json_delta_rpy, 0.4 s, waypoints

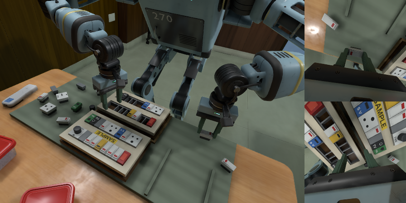R 484 -59 105, 0 0 -100, 96 -29 0, 52. L 416 293 92, 0 -1 -100, 13 -99 0, 42. Base. Camera 869 272 519, -72 -31 -62, -47 88 9

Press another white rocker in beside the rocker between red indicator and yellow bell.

{"right": {"position": {"x": 49.0, "y": -108.5, "z": -1.1}, "rotation": {"roll": 0.1, "pitch": 0.0, "yaw": -36.4}}, "left": {"position": {"x": 17.4, "y": -110.0, "z": 19.7}, "rotation": {"roll": 0.1, "pitch": 0.0, "yaw": -42.8}, "grip": 0.28}}
